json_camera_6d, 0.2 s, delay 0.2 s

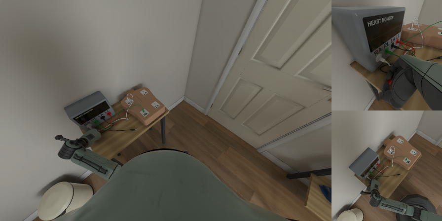R -532 196 779, -52 41 75, 47 -59 65, 4, tips 22 40 128, 24 73 130, 8 52 90, -14 49 79. Base. Camera 749, 0 -60 -80
{"arm": {"position": [-0.532, 0.196, 0.779], "rotation": [-0.714, -0.691, -0.112, 0.471, -0.592, 0.654], "gripper": 0.004, "thumb": [0.022, 0.040, 0.128], "index": [0.024, 0.073, 0.130], "middle": [0.008, 0.052, 0.090], "ring": [-0.014, 0.049, 0.079]}, "base": [0.000, 0.000, 0.000]}

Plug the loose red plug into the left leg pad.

{"arm": {"position": [-0.521, 0.205, 0.775], "rotation": [-0.833, -0.509, -0.215, 0.226, -0.670, 0.707], "gripper": 0.004, "thumb": [0.022, 0.040, 0.128], "index": [0.023, 0.073, 0.130], "middle": [0.008, 0.052, 0.090], "ring": [-0.014, 0.049, 0.079]}, "base": [0.000, 0.000, 0.000]}
